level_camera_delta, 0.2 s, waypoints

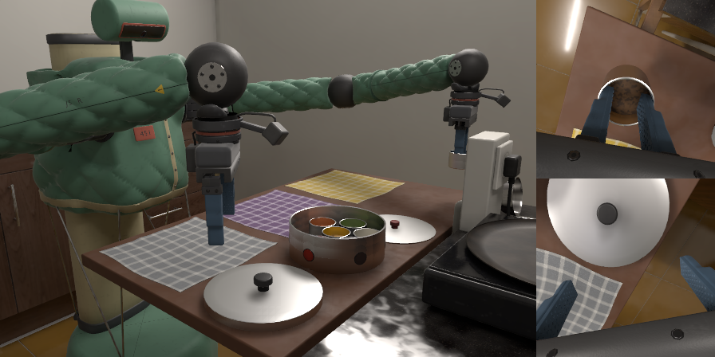R -72 232 627, 0 100 0, -5 0 -100, 110. L 481 243 1120, 0 100 1, -54 1 -84, 27. Base. Camera 1146, 0 26 97, 100 2 0

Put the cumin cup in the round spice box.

R500501500 L470486478500499500506 B500500500
